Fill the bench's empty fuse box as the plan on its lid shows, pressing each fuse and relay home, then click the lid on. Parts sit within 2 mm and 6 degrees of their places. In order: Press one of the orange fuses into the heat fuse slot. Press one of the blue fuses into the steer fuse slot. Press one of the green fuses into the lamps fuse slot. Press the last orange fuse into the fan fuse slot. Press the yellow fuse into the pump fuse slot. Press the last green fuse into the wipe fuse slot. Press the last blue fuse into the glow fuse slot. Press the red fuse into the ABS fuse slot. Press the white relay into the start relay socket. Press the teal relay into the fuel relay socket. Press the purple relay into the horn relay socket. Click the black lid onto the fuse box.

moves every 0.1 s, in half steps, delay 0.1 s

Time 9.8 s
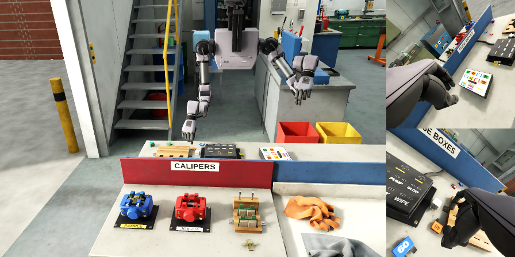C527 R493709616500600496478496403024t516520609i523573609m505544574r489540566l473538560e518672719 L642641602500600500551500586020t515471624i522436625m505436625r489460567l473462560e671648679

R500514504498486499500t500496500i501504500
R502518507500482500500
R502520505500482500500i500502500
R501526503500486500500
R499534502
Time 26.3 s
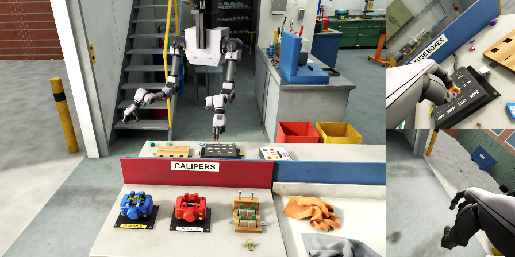C527 R385707686501600499409500458024t516519608i523573609m505544574r489540566l473537559e454668762 L530698611498600494513506599003t515462624i521444625m505445625r488458556l472461551e557669713

L500512500
hold
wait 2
R500500500
L501506498500502500500
L501516496500506500500
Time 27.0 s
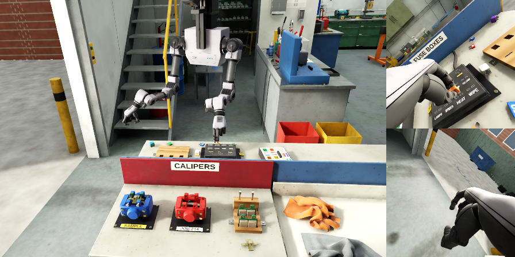C527 R385709686500600499409500458024t516519608i523573609m505544574r489540566l473537559e454669763 L530700611499600493512507599003t515462624i521444625m505445625r488458556l472461551e557669714

L504524495
L505522493
L503518493
L501516496
L501512498
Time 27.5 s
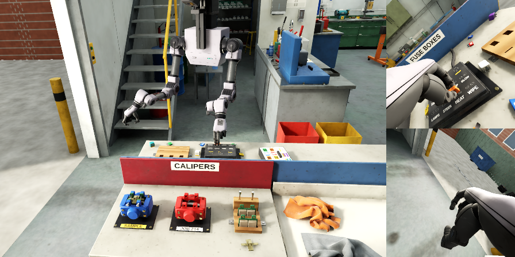C527 R385709686500600499409500458024t516519608i523573609m505544574r489540566l473537559e454669763 L531705610499600493515507599003t515462624i521444625m505445625r488458556l472461551e559669713

L502508501
hold
hold
L500510504t506461478i498520491m500520488r500499500l500499500
L500516506t508454469i498525487m500524484
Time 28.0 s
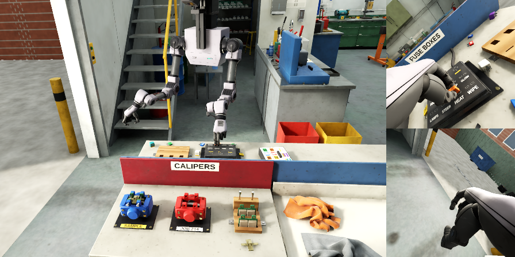C527 R385709686500600499409500458024t516519608i523573609m505544574r489540566l473537559e454669763 L531706609499600493515507599003t515462624i521444625m505445625r488458556l472461551e559669713

L501524509t509453468
L503528510i498526487m500525484
L503532514
L504536517
R500502504502500501500
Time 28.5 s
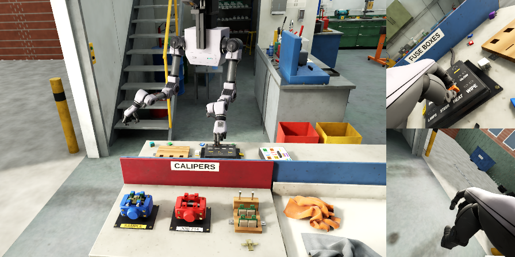C527 R385709685500600499409500458024t516519608i523573609m505544574r489540566l473537559e454669763 L531708610499600492515509598002t514461624i521443625m505444625r488457556l472460551e559670715

L503528514
hold
hold
L503518510503500499500t504474488i499514494m500513493
L500510504t500501500i500501500m500501500
L499504502502500501500i500499500m500499500
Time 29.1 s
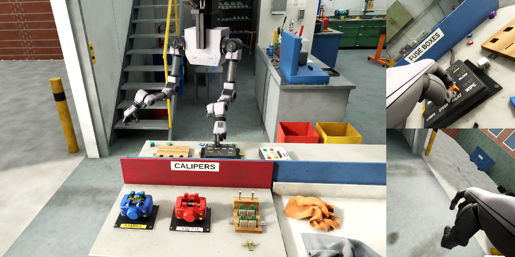C527 R385709685500600500409500458024t516519608i523573609m505544574r489540566l473537559e454669762 L531709610498600491515509598002t515461624i521443625m505444625r488457556l472460551e560670716

L499498502
L499482502500500500500t500500499i500499500
L500464500m500500499
L498446499t500505500i500496499m500497499
L500442500t500508500i501493499m500493499r500502504l500502504
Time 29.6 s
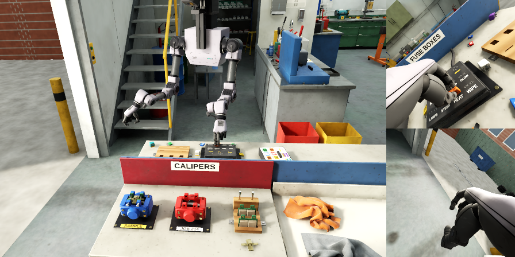C527 R385709686500600500409500458024t516519608i523573609m505544574r489540566l473537559e454669762 L531705610498600491515509598007t514463623i522440626m505442626r488457556l472460551e559670715

L500454500t500507501i500495500m500494500r500501505l500501504
L500468500r500501505l500501505
R500500500 L500484500r500501505l500501504
Li500501500r500501505l500501504
hold
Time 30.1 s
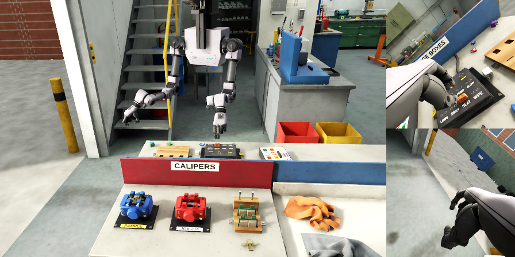C527 R385709686500600500409500458024t516519608i523573609m505544574r489540566l473537559e454669762 L531695610498600491515509598021t514471624i522435625m505436625r489459562l473462557e558669713

hold
B499503503
B497511512
B494524525
B491536538
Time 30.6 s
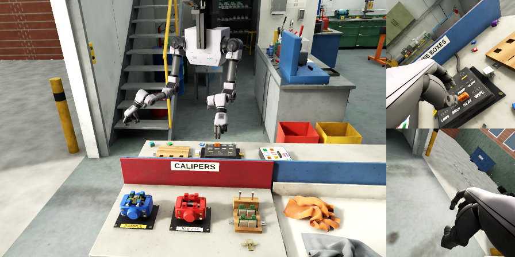C527 R386708684500600500410500457024t516519608i523573609m505544574r489540566l473537559e456669761 L533695610498600491514509599020t514471624i522436625m505436625r489460566l473462559e561669713

B487547549
B484555558
B482560564
B480563567
B480564568
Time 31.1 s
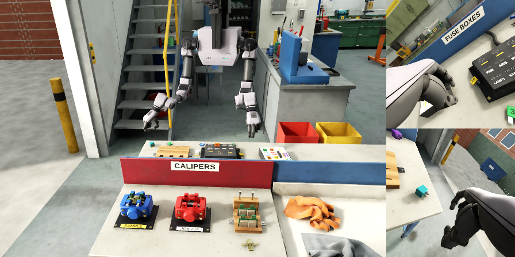C527 R429709657500600500419500441024t516519608i523573609m505544574r489540566l473537559e483669746 L587695610500600491496509600020t514471624i522436625m505436625r489460566l473462559e595669717

B481562566
B483558562
B485551555
B488542544
B491531532
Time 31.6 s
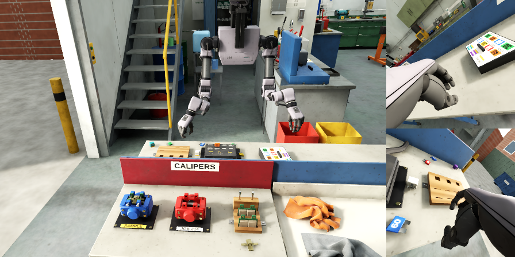C527 R489709636500600500434500425024t516519608i523573609m505544574r489540566l473537559e521669734 L653695625502600491474509596020t514471624i522436625m505436625r489460566l473462559e636669731

B495517519
hold
hold
hold
hold
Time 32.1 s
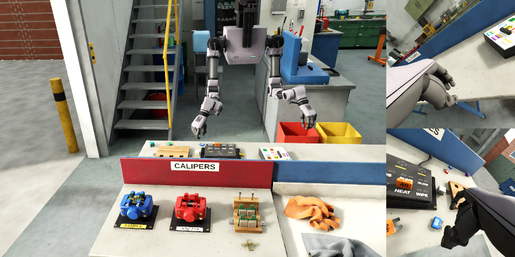C527 R506709632500600500439500421024t516519608i523573609m505544574r489540566l473537559e532669732 L670695633502600491468509594020t514471624i522436625m505436625r489460566l473462559e647669737

hold
hold
hold
R504516500500502500500
R506534500
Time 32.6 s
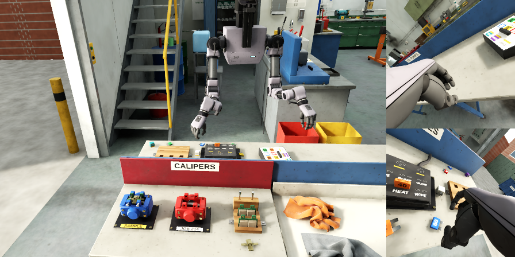C527 R506709632500600500439500421024t516519608i523573609m505544574r489540566l473537559e532669732 L670695633503600491468509594020t514471624i522436625m505436625r489460566l473462559e647669737

R510546502500504500500
R511548500
R509544499
R503540499
R500530500
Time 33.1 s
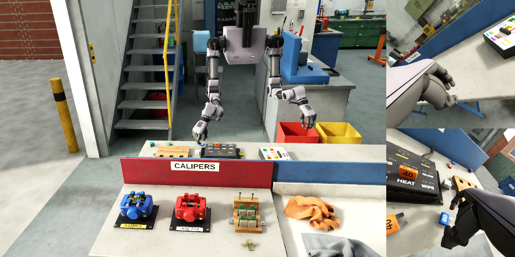C527 R508719632500600500437500422024t516519608i523573609m505544574r489540566l473537559e534669732 L670695633503600491468509594020t514471624i522436625m505436625r489460566l473462559e647669737

R500520500
R500510500
hold
Ri500500501
hold
Rt500502501i500499501 L498500499
R499502504t500506500i500496500 L487498499499506504500
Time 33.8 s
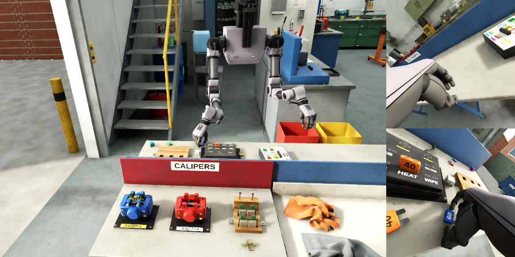C527 R508724632500600500437500422024t516519608i523573609m505544574r489540566l473537559e534669732 L670695633503600491468509594020t514471624i522436625m505436625r489460566l473462559e647669737

Ri500495500 L474496496495514509500
R499504504i500495500 L457492494491522514500
Ri500496500 L445490494489528517500
Ri500496500 L436490493488530521500
R499502502i500498501 L437490491488532521500
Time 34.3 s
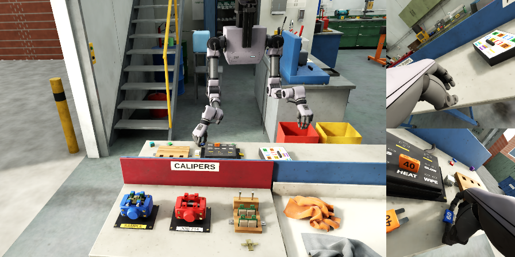C527 R507724632500600500437500422016t516525608i523567609m505544574r489540566l473537559e534669732 L662693631493599486480512597020t514471624i522436625m505436625r489460566l473462559e646670738

Ri500498499r500500499l500500499 L439490492488532521500
R499500502t501505499i500495498m500500497r500500497l500500498 L439490492488532521500
R499486502t501508497i500492496l500500497 L437492491488532521500
R502470501501500498500m500500497r500500497 L436492488488532521500
R517458496502498494500t500510497i499490496m500500497r500500497l500500498 L438490489490530520500
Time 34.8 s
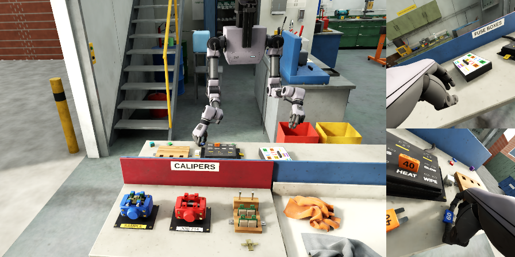C527 R507723633500600500437500422014t516526608i523565609m505544572r489540564l473537558e533669732 L645691629471594481505521598020t514471624i522436625m505436625r489460566l473462559e647670739

R534456494507492488500t501509498i499490497m500500497l500500498 L436490488490532522500
R569460488513484477500m500500497r500500497l500500498 L436490488488532521500
R594466482519476467500m500500497r500501497l500500498 L438492489488532521500
R613468479521472461500 L438492489488532521500
R617468478522472459500t502510497i499491495m500500497r500501498l500501498 L437490487488532521500
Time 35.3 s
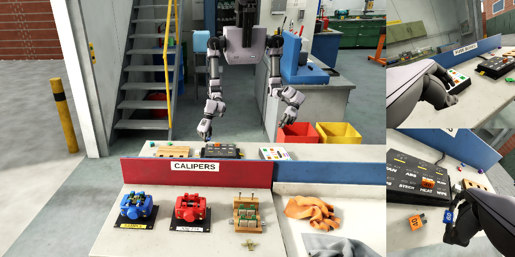C527 R520713631514599509446515417013t515526608i522564610m505544567r489540559l473537554e537667728 L628688626450585483526533591020t514471624i522436625m505436625r489460566l473462559e648669735

R617470480522472459500 L437492487488530521500
R619470481522470459500m500501497r500501498l500501498 L436492488490532522500
R617470480522472459500 L439492487490532522500
R619470479523472457500 L437492487488532521500
R616472478522472459500r500501499l500501499 L439492487488530519500
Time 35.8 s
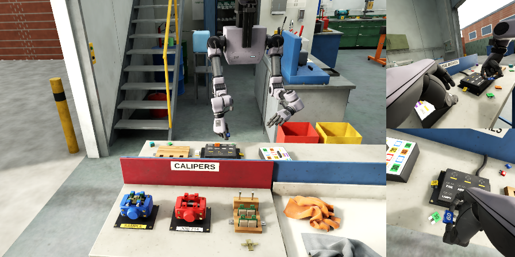C527 R552705627542584534480545413013t515526608i522564610m505545563r488542556l473538552e544659713 L610686623432573491543549576020t514471624i522436625m505436625r489460566l473462559e648665725

R617472480522472459500 L440494490491528518500
R608474481521474463500 L448504491493520512500
R600478485519478467500 L450516496495512509500
R566486489512486479500 L453526499
R536492495507492488500 L457532501
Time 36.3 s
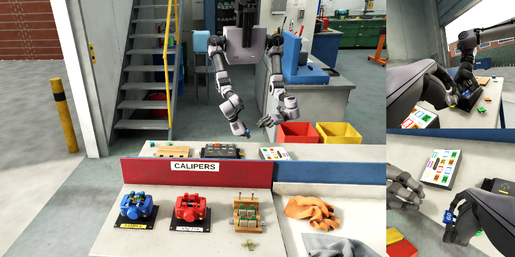C527 R581697623554559560518561423014t515526608i522564610m505545563r488543555l472539551e549643694 L595686621422563501550560562020t514471624i522436625m505436625r489460566l473462559e644658714

R516498498 L467528502
L478518500
L491508501
hold
L500500500500502500500
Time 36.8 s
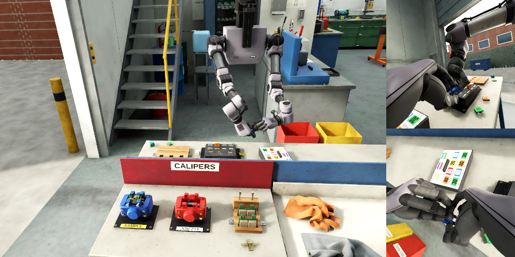C527 R586696623555554563524563426014t515526608i522564610m505545563r488543555l472539551e550637690 L588691621422562501549561562020t514471624i522436625m505436625r489460566l473462559e640657712

hold
L501500498500500500500
Lt501499500i500501500m500501500
L497502501t501495500i500505500m500504500
L497504501
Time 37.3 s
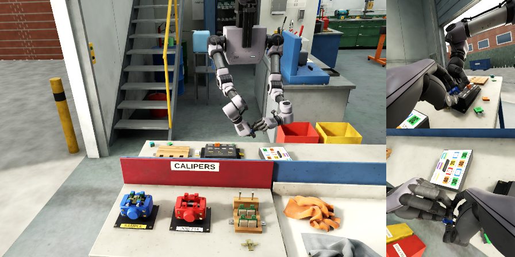C527 R586696623555554563524563426014t515526608i522564610m505545563r488543555l472539551e550637690 L588691621422562501550561562020t515471624i522436625m505436625r489460566l473462559e640657711

L497504501t500496500i500505500m500504500
Lt500496500i500505500m500504500
Lt500496500i500505500m500504500
Lt500496500i500505500m500504500
Lt500501500i500501500m500504501
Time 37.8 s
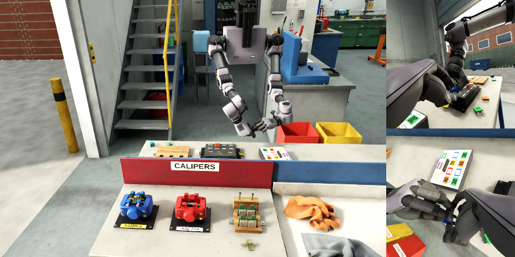C527 R586696623555554563524563426014t515526608i522564610m505545563r488543555l472539551e550637690 L588692621422562501550561562007t515465625i521443626m505443625r489460566l473462559e640657712

Lm500502500
Lt501488496i499507497m500504497r500500499l500500499
Lt502477491i499512495m500507495r500500497l500500497
Lt503470487i499516493m500511493 B500499500
Lr500500497 B499494499
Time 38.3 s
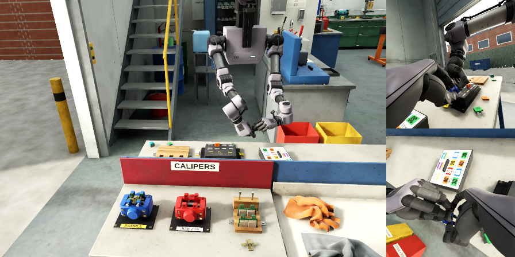C527 R586696623555554563524563426014t515526608i522564610m505545563r488543555l472539551e550637690 L587692621422562501550561562004t515463624i521444625m505445624r489459564l473462557e640657712

Lt504473488r500500497l500500498 B498484497
Ll500500498 B496472494
Lr500500497l500500498 B494461492
Ll500499498 B492452490
L496500500r500499497l500499498 B490444488
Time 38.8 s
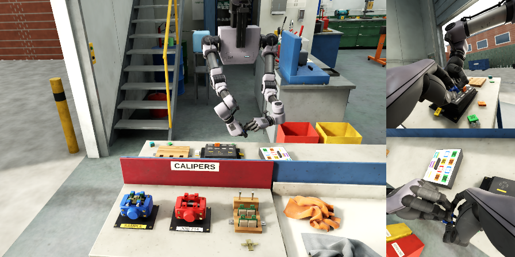C527 R571696624556554562522563425014t515526608i522564610m505545563r488543555l472539551e539637692 L572692623422563503551561561003t515463624i521444625m505445624r489459559l473462554e629657712

B489437487
Lr500499498l500499498 B489433487
B489431486
B489432486
Lr500499499l500499499 B489433486
